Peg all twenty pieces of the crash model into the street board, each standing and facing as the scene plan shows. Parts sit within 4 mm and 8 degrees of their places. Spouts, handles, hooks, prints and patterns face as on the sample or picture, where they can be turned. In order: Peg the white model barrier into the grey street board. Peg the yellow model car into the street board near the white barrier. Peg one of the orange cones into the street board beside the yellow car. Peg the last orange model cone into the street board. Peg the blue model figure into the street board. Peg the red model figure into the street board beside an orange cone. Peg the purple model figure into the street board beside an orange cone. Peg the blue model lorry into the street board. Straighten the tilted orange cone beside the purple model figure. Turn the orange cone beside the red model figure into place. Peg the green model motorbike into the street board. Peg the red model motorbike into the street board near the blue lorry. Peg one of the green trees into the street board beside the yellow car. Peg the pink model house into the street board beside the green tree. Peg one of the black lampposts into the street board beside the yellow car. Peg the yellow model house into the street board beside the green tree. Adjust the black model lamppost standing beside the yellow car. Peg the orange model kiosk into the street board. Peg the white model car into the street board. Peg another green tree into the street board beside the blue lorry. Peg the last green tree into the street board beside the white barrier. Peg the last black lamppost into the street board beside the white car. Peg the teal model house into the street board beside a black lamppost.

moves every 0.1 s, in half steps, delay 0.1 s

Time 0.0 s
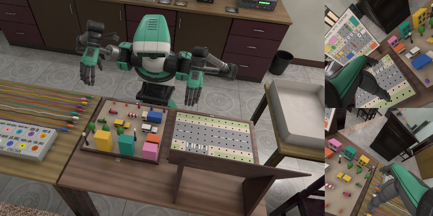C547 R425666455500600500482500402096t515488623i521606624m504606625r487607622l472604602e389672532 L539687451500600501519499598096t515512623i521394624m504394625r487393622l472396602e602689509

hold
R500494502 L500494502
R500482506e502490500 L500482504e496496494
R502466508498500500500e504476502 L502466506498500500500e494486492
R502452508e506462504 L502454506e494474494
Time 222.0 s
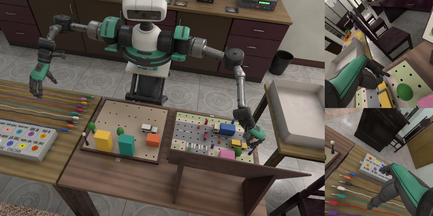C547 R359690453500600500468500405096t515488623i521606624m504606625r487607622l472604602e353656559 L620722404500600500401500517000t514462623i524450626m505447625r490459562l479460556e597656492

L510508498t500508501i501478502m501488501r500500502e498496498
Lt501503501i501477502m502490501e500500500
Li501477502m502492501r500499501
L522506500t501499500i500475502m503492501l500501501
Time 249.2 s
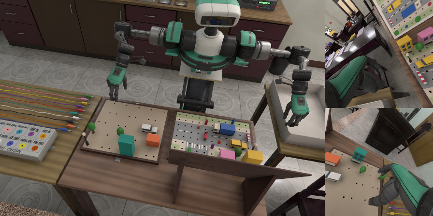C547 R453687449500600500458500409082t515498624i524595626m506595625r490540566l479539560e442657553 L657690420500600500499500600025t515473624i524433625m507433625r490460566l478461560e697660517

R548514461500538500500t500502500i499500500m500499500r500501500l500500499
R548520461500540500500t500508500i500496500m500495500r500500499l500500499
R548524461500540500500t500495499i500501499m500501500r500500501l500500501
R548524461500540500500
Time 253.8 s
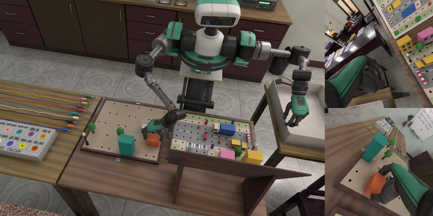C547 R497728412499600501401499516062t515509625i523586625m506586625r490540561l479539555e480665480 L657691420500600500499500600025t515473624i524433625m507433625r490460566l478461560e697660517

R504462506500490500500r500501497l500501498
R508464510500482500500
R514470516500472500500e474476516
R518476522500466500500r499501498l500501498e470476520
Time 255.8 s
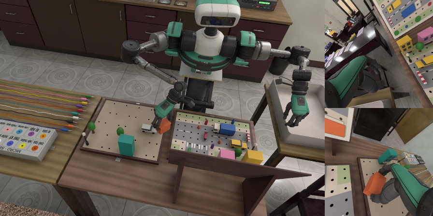C547 R509716427500600501425500434062t515509624i523586625m506586625r490543556l478542551e461655495 L657691420500600500499500600025t515473624i524433625m507433625r490460566l478461560e696660517

R518496524500462500500
R520496522500462498500
R518496522500462498500
R518498524500460500500
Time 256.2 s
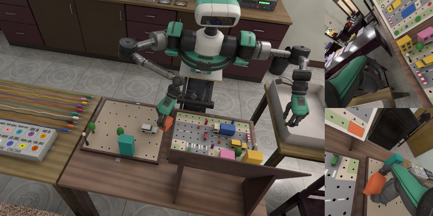C547 R513715431499600500446500416062t515509624i523586625m506586625r490543556l478542551e456655501 L657691420500600500499500600025t515473624i524433625m507433625r490460566l478461560e697660517

R518498524500460500500t500519498i500490500
R518498522500462500500
R518496522500462500500e486496526
R520498524500462500500e486496526
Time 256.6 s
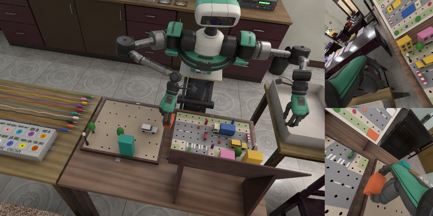C547 R517715436499600500471500404062t515509624i524586626m506586625r490543556l478542551e452656506 L657691420500600500499500600025t515473624i524433625m507433625r490460566l478461560e697660517

R520498524500460498500e484498530
R518498524500460498500
R516496522500462500500
R518498522500462500500
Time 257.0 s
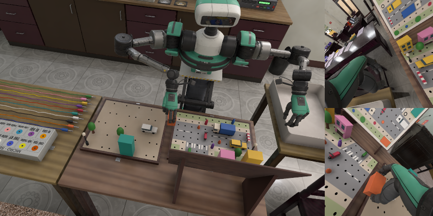C547 R520714440500600501496500400062t515509624i524586626m506586625r490543556l478542551e449655512 L657691420500600500499500600025t515473624i524433625m507433625r490460566l478461560e697660517

R520498522500462500500
R518498522500462500500
R518498524500460498500
R518500524500460498500
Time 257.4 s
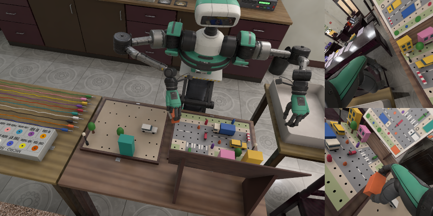C547 R524714445499600500523500403062t515509624i524586626m506586625r490543556l478542551e447656516 L657691420500600500499500600025t515473624i524433625m507433625r490460566l478461560e697660517

R518500522500462500500
R518500522500462500500
R518500522500462500500e498496508
R518502522500460500500e498494506
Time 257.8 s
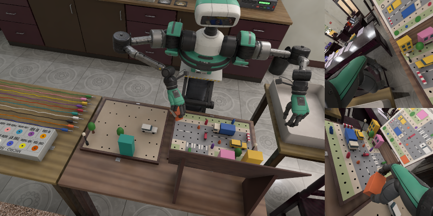C547 R528714450500600500552501414062t515509624i524586626m506586625r490543556l478542551e446657519 L657691420500600500499500600025t515473624i524433625m507433625r490460566l478461560e697660517

R518502522500460500500
R520502524500462498500
R520502524500462500500t502519498
R518504522500462500500
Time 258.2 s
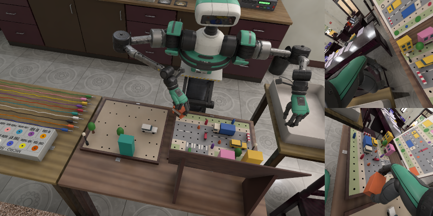C547 R532715455500600500573500432062t515509624i524586626m506586625r490543556l478542551e446656520 L657691420500600500499500600025t515473624i524433625m507433625r490460566l478461560e697659517

R518506522500460500500
R518506522500460500500
R518508524500460500500
R518512524500462500500
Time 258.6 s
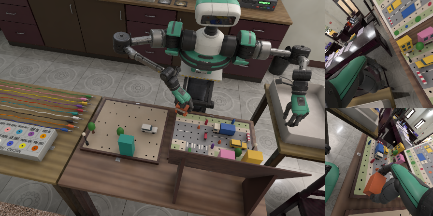C547 R536716459500600500589500455062t515509625i524586626m506586625r490543556l478542551e446657518 L657691420500600500499500600025t515473624i524433625m507433625r490460566l478461560e697659517

R518514520500466500500
R514516516500472500500e508502480
R510522512500480500500e506500484
R506524508500486500500
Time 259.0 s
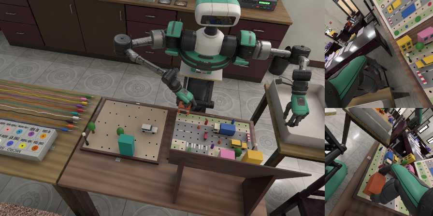C547 R539718463500600500597500476062t515509625i524586626m506586625r490543556l478542551e448658515 L657690420500600500499500600025t515473624i524433625m507433625r490460566l478461560e697659517

R504518504
R500514504502498500500
R500506502
R500502500
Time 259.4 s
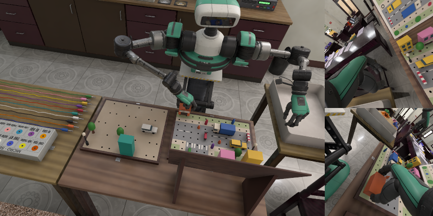C547 R540723465500600500599500484062t515509625i524586626m506586625r490543556l478542551e448659513 L657690420500600500499500600025t515473624i524433625m507433625r490460566l478461560e696660517

hold
hold
hold
R498500502500498500500
R496504504
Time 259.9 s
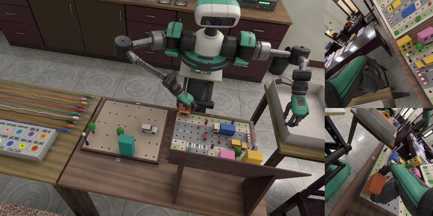C547 R540724465500600501599500484062t515509625i524586626m506586625r490543556l478542551e448659513 L657691420500600500499500600025t515473624i524433625m507433625r490460566l478461560e696660517

R498506502
R500508502
R500506500
R500506500
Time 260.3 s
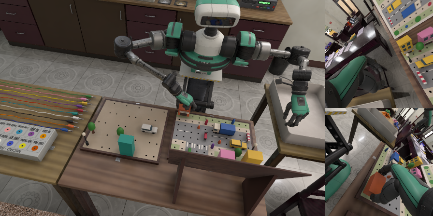C547 R540725465500600501599500485062t515509625i524586626m506586625r490543556l478542551e448660513 L657691420500600500499500600025t515473624i524433625m507433625r490460566l478461560e696660517

R500508500
R500510500
R498508500
hold
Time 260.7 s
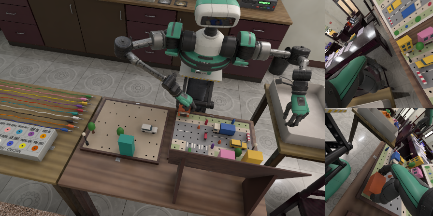C547 R540727465500600501599500485062t515509624i524586626m506586625r490543556l478542551e448661513 L657691420500600500499500600025t515473624i524433625m507433625r490460566l478461560e696660517

hold
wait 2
R500506502498500500500t502526496i499486499m500487498
R500512502t502528496i498485499m500486498
R498516502t502529495
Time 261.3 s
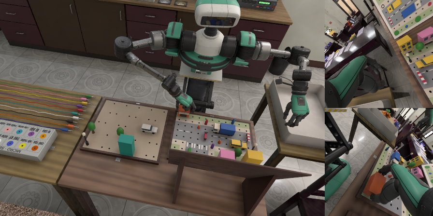C547 R539727465500600500599500485061t516509624i524586626m506586625r490543556l478542551e448661513 L657691420500600500499500600025t515473624i524433625m507433625r490460566l478461560e696660517

R498518500500500498500
R498514500
R498508500500500500500
hold
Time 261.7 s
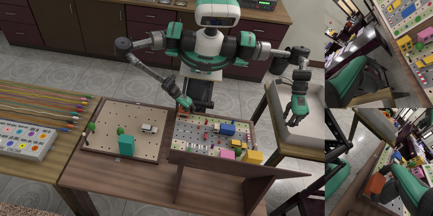C547 R539730465501600500599499485061t515510624i523586626m506586625r490543556l478542551e448662513 L657691420500600500499500600025t515473624i524433625m507433625r490460566l478461560e696660517

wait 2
R500506502t501514499i500492500m500493499
R500504500t500499500i500499500m500499500
Ri500501500m500501500
Rt500499500i500502500m500502500
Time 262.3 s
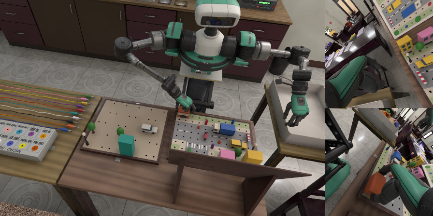C547 R540730465500600500599500485063t515508624i523586626m506587625r490543556l478542551e448662513 L657691420500600500499500600025t515473624i524433625m507433625r490460566l478461560e696660517

R500502502t500499500i500502500m500502500
R500496502t500498500i500503500m500503500
R500484500t500492500i500506500m500506500r500498504l500498503
R496470498500502500500t500494500i500505500m500504500l500499503
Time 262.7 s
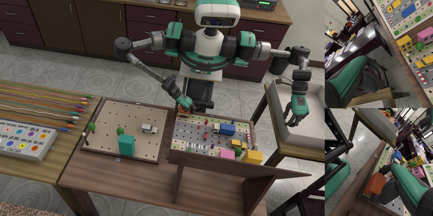C547 R539730465500600500599500485068t515506624i523589626m506590625r490543556l478542551e448662513 L657691420500600500499500600025t515473624i524433625m507433625r490460566l478461560e696660517

R490454494500510500500t500496500i500502500m500501500r500498507l501498506
R480442488500518500500i500499500m500499500r500499505l500500504
R470444482500526500500r500500504
R462454476500534500500t500504500i500498500m500498500r500500504l501499504
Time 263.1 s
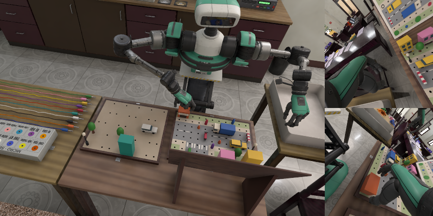C547 R537720464500600500597500477076t515501624i523593626m506592625r490540563l478540556e447660516 L657691420500600500499500600025t515473624i524433625m507433625r490460566l478461560e696660517

R458468474500538500500t500509500i500493500m500492500e492486532
R458478472500538500500t500513500i500489500m500488500e492488530
R458488472500538500500t500512500i500489500m500488500
R458494474500538500500t500502500i500500499m500499500
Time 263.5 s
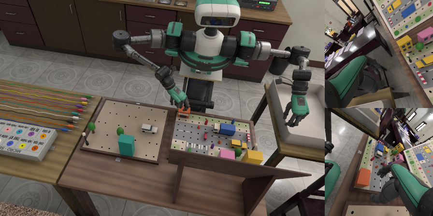C547 R528714458500600500588500452058t515511624i523584626m506583626r490540566l479539560e444657523 L657690420500600500499500600025t515473624i524433625m507433625r490460566l478461560e696660517

R458496474500538500500t500510499i500496500m500495499r500500498l500500498
R458498474500538500500t500502500i500496500m500498500r500499500l500500499
R458502472500538500500t500507499i500494500m500494499r500500499
R460504474500538502500t500498500i500499500m500499500r500500501l500500501
